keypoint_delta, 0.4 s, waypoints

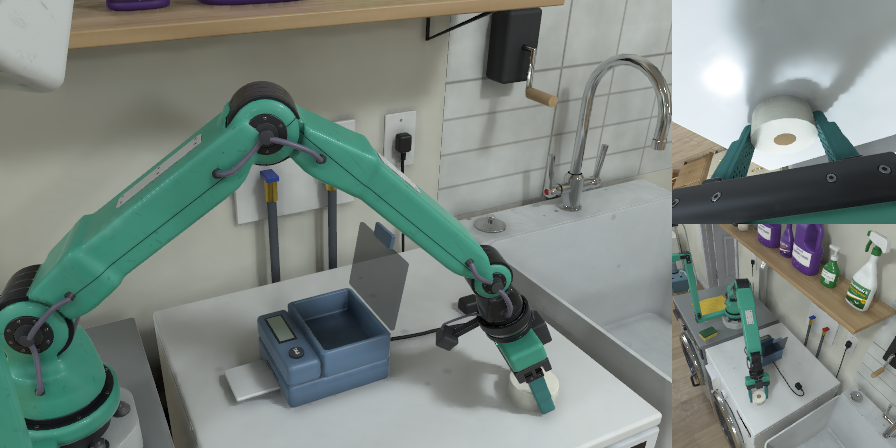R 278 628 717, 41 91 7, -16 0 99, 66. Camera 1498, 0 46 89, 100 1 0

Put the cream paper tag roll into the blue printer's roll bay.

R498486498498500510502500490
